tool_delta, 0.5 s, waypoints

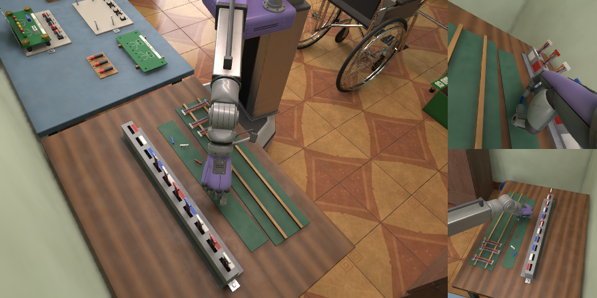R 48 778 397, -1 100 -5, -5 -5 -100, 3, tips 18 30 104, 19 65 105, 7 32 73, -8 29 68, -17 30 59. Base. Camera 1593, 6 81 58, 100 -7 0

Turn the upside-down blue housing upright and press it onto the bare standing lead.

R451484426497486478497t500506497i501491496m500500498r500500496l500501498 B500500500
